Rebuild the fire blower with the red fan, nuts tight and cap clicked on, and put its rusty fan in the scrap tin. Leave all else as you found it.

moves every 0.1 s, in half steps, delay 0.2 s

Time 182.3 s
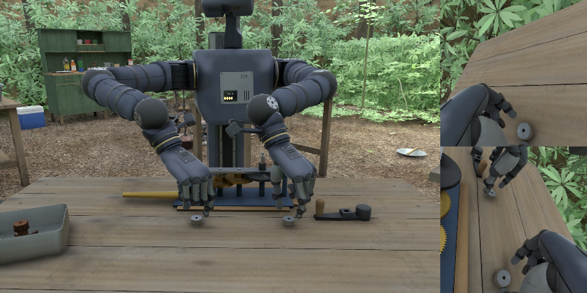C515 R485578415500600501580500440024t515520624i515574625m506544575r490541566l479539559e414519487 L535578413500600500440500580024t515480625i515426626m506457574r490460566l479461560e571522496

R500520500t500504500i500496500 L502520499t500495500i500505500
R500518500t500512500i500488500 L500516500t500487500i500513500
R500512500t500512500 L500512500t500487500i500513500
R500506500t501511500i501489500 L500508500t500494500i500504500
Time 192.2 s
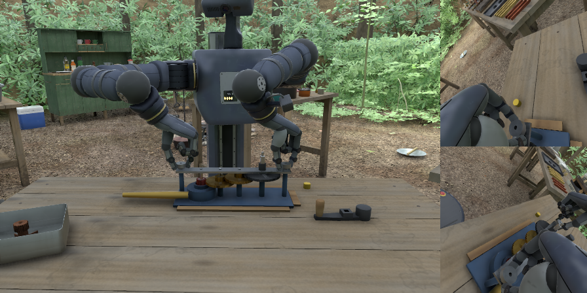C515 R474564447499600501597500523009t513529624i515562625m507543572r490540564l479539558e400516497 L538564446500600501407501463009t515470624i515436625m507456571r490460563l479460557e561499498

R499498503499598498500m500500497r500500497 L499496498499594503500t501486496i502514495m500500497r500500497l500500498
R501498502499590498500m500500497r500500497l501501498 L499496498499588503500t501484495i502516494m500500497r500500497l500500498
R501498504499586498500m500500497r500500497l500500498 L498496501498584501500t502490497i502512496m500500497l500499498
R502498506499584498500 L498496501500582500500t502494499i501508498m500500497r500499498l500499498e568490515
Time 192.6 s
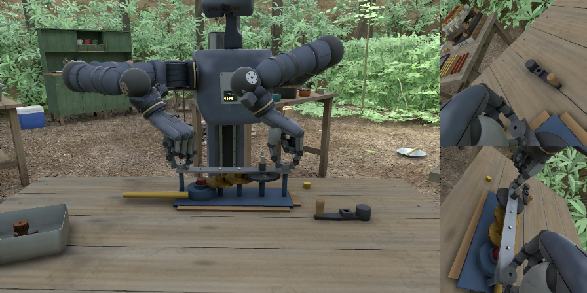C515 R474564447499600501589501453008t513529624i515562625m507543568r490540560l479540555e391514507 L539564446500600501406500533009t514470624i515436625m507456567r490460559l479460554e578496499

R504498505500584500500t506516495m500500497r500501498l500500498e501498497 L500498500500582500500t502493499i501509498m500500497l500499498
R506498504498586501500 L500498500501584502500t501494499m500499498
R505498502498592501500 L501498502501588502500i501509498r499499499l500499499
R505498502497602499500m500501498r499501499l500501499 L498498501501600502500
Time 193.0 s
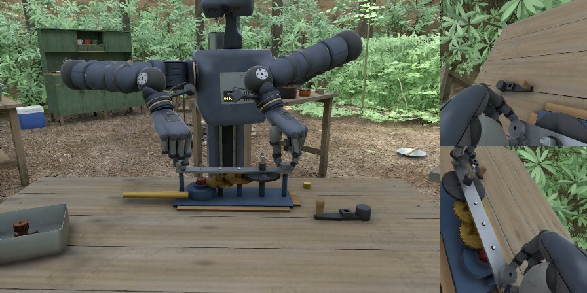C515 R473564447499600501545501411009t513529624i515562625m507544565r491541558l479540552e391513507 L538564445500600501442499582010t514471624i515435626m507455563r491459557l478459552e593495503

R507498502497606499500 L498500501499606503500r499498499
R507498502498602501500 L501500502499602503500e573514534
R506498500500596500500r500501499l500501499 L501500502501594502500
R508498499500588500500e575488444 L498500501501588502500t502493498
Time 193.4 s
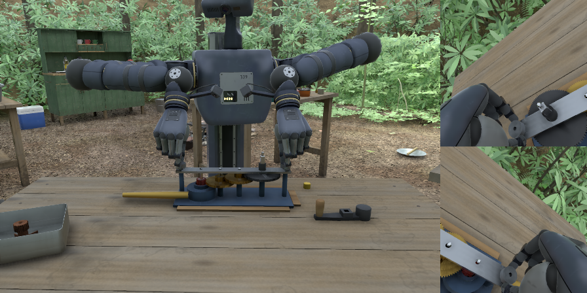C515 R473564447500600501473501404009t513529624i515562625m507545563r490542557l479541552e402512495 L538564446500600501512499599011t514470624i515435626m507455563r490457556l478458551e609497511

R508498499498580501500e570472454 L500500500499580503500t502491498i502511497
R507498497498558501500e551470470 L500498500499558503500t501494498i501509497
R507498497498528501500e527480486 L500498500498528501500t501493498
R506498498t508516495i503484494r500501500 Li501508498
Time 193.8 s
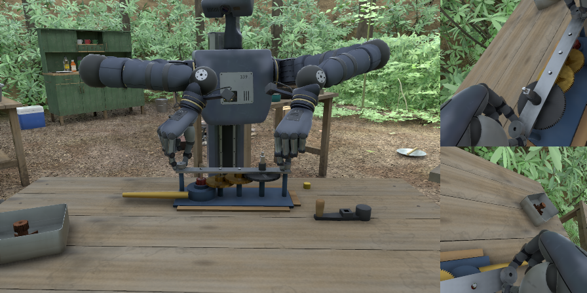C515 R473564448500600501426500432009t512529624i515562626m507545563r490542556l478542551e415508487 L538564446500600501563500578011t515471624i515436626m507455563r490457556l478458551e615502514

L500498500500500500500
R502500499500500500500 Lt501491498i501509498
R502500499
hold
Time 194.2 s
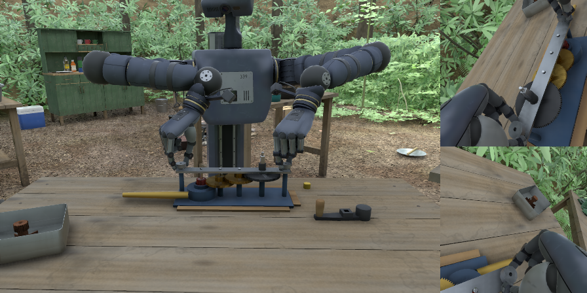C515 R473564448499600501424500435009t514529624i516562625m507545563r490543556l478542551e416507486 L538564446500600500565500576011t515471624i515436626m507455563r490457556l478458551e616503514

hold
hold
R507498495499470496500t503509498i501491498 L500500500500470500500t501495499i501505499
R508498493499438496500t500501500i500499500 L501500502502438499500t500499500i500501500
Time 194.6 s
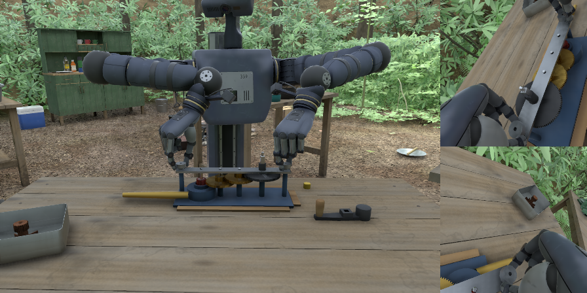C515 R473564448499600501424500435009t515529624i516562625m507545563r490543556l478542551e416507486 L538564446500600500565500576011t515471624i515436626m507455563r490457556l478458551e616503514

R507496495497416497500t500498500i500501500 L501500502501418497500t500501500i500498500e472476487
R507498495499408496500t501497500i501501500 L502500499499410498500t500503500i499498500
R506500498499402498500t501497500i501502500e427506562 L503500497500400500500t500505500i500497500
R500500500499394498500t500496500i500505500m500500502r500499502l500499501 L502500499500392500500t500505500i500495500m500500502r500501502l500501501
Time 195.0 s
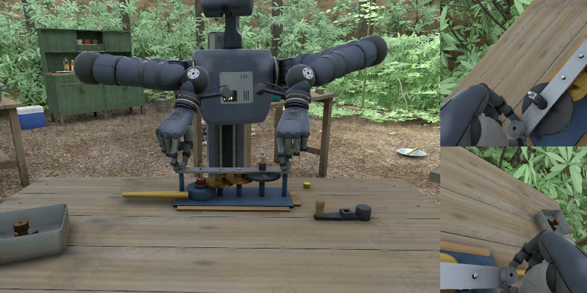C515 R474564447500600501469501405013t515527624i515565626m507545563r490543556l478542551e404508494 L538564446500600501517499599013t514472624i515433626m507455563r490457556l478458551e610497511

R497498503499394498500m500499506r500497503l500499504 L496500501499394498500i500496499m500502504r500502503l501502503
R496498501499404496500t500499500r500499503l500499503e454504554 L496500501499404498500i500498499m499500506r501503504l501503504
R500498500499412498500m499500506r500499506l501499505 L498500501502412499500m499500506r500501506l501501505
R502496499499418498500m499500505l500500503 L500502500502418499500m500500506
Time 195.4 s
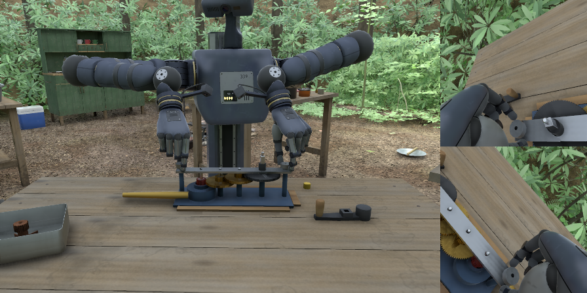C515 R474564448499600501542501409018t515523624i515570626m507543568r490541559l478540554e392509506 L538563446500600500445500584019t514477624i515429625m507456567r490459559l479461554e594495504

R504498499499420498500m500500502r500499504l500500503 L502502499500420500500t501500500i500501500m500501504r500499503l500500503
R499500498499420498500m500500502 L501502502500420500500m500501503r500500502
R499500498499416498500t500499501m500500502r500500502e514522480 L500500500501418497500m500500502r500500502l500500502
R502498499499412498500l501500501e522542468 L500500500502414499500e439542485
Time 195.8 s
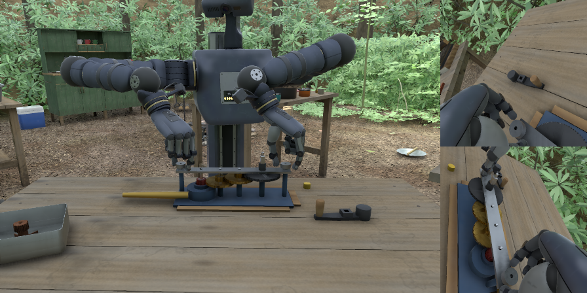C515 R474564447499600501585501448018t515524624i515570626m506543572r490540564l478540558e391511507 L538564446499600500407500538019t515477624i515429625m506457573r490459564l478461558e580498499

R502500499500404500500 L500500500500406500500
R500502500500396500500 L503504501502398499500e423520495
R503500501499400498500t500509500i500491500l500499501 L501502502501402497500t500493500i500507500e414494505
R501498502499418498500t500504499i500496499 L500496500499420498500t500488500i501511500e424488507
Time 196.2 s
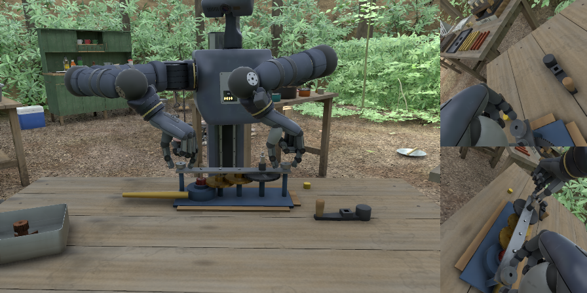C515 R474564447500600500599500515019t515523625i515570626m506543574r490540566l479540559e398518498 L538564446500600501405500470019t515477624i515429625m506457574r490459566l478461560e566505497

R501498502500436500500t501509498i501491498m500500499r500500499l500499500 L500496500497436499500t500491500i501509500e434494508
R500498500501478502500t500501500i500497500m500500501r499500500 L502498499498478501500t501496499i501504499m500500499l501500499
R500500500501532502500t500507499i500492499m500500499r500500499 L501498497501534502500t502489496i501509496m500500497r500500497l501500497e519478504
R500500500499576503500t500514496i501487496m500500497r500500497l501501498 L504500499501576502500t503484494i502516494e557470498
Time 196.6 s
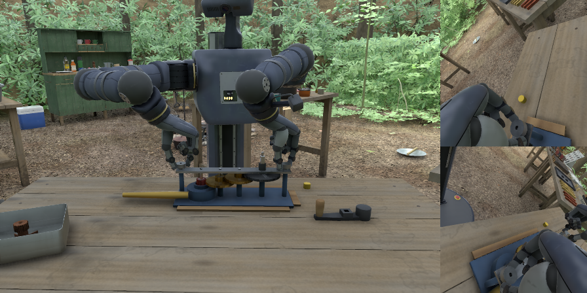C515 R474564447500600501584499555011t516528624i516564625m506543574r490540565l479539559e407518491 L538564446501600500426501433010t514471625i515435626m506456574r490459566l479461560e553503498

R498500501498600501500t502518495i503483494 L502498499500602500500t503485495m500500497r500500497l501500497e582478497
R500500500500606500500m500500497r500500497l501500497 L502498499499606503500t503484495i502516495m500500497r500500497l501500498e592494495
R500500500499600498500t503516495m500500497r500500497l500500498 L501496497499600503500i503516495m500500497l501500498e586494502
R501500502499594498500m500500497l500500498 L500496496499594503500m500500497r500500497l500500498
